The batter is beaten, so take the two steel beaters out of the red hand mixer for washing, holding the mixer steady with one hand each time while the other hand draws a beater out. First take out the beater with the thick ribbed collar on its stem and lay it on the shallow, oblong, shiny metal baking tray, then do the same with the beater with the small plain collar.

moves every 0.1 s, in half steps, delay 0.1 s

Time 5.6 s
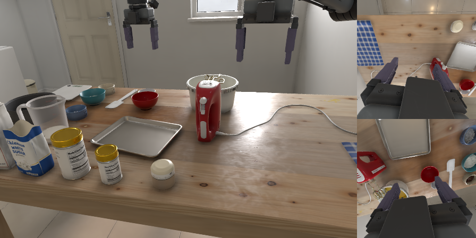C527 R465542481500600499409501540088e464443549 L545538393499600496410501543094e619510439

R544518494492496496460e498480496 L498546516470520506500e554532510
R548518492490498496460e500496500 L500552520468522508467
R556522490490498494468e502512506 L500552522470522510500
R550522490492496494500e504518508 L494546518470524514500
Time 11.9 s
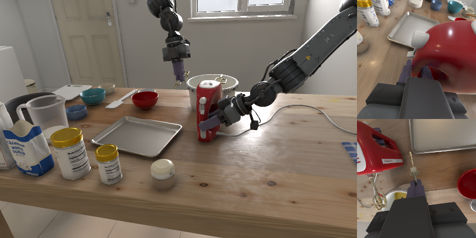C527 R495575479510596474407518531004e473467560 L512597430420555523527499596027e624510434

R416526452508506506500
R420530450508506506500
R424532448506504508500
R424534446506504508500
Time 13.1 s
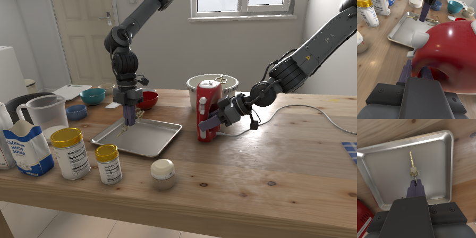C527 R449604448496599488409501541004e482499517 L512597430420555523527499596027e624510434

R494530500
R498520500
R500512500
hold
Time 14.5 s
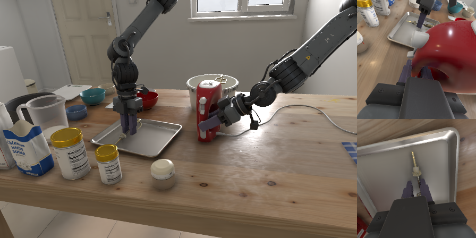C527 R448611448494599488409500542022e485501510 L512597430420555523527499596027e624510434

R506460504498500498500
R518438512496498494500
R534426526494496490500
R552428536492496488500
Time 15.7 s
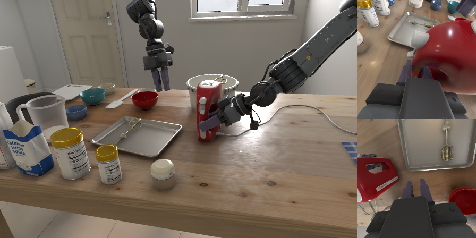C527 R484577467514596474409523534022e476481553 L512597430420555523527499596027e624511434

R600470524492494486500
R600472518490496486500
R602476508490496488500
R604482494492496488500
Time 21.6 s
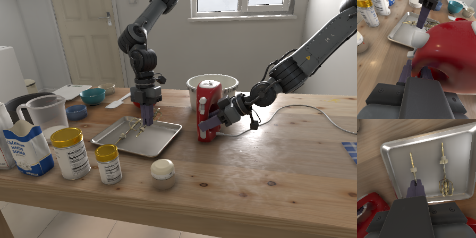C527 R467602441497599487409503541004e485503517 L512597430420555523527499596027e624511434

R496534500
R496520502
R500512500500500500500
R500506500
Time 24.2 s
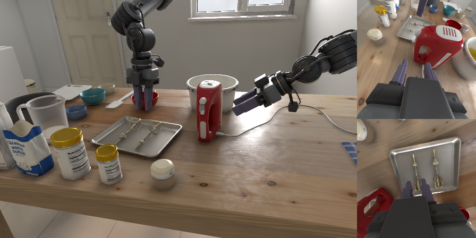C527 R465583440494599488409500542026e482498520 L538579423420556522526500596046e661511423

hold
hold
hold
hold
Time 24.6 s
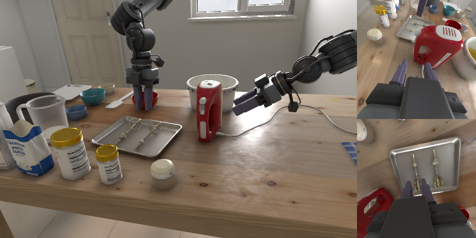C527 R465583440495599488409500542026e481498519 L537579423420555522526500596046e661511423

hold
hold
hold
hold
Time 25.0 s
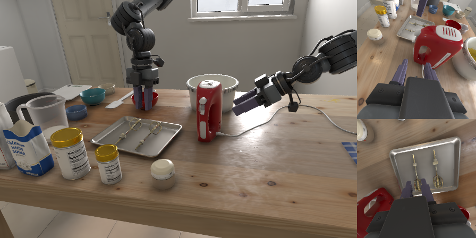C527 R465583440495599488409500542026e481498519 L537579423420555522526500596046e661511423

done
